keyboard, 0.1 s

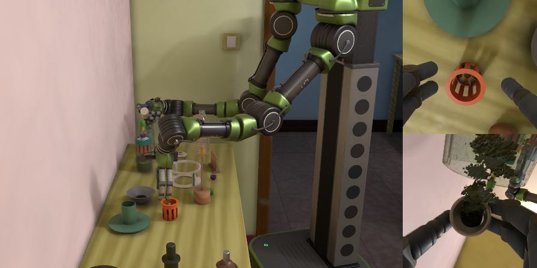R -238 638 2075, -25 -8 -97, 91 33 -26, 27, tips 0 -23 145, 12 22 146, -12 22 146. L -130 723 1495, -10 99 -7, -25 5 97, 68, tips 0 43 145, 12 -42 146, -12 -42 146. Camera 823, 0 33 94, 100 0 0

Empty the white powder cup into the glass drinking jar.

R> w2 k4 q1 l1 x15
